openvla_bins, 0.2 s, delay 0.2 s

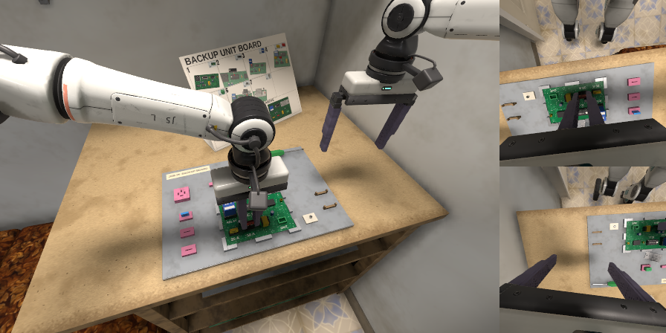R 247 -54 516, 0 69 72, -100 5 -5, 128. L 0 122 483, 0 69 72, -96 20 -19, 18. Base. Head -4 46. Camera 495, 0 -69 -72

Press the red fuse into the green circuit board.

128 128 128 128 128 128 255 128 129 129 128 128 128 0 128 128 128 128 128
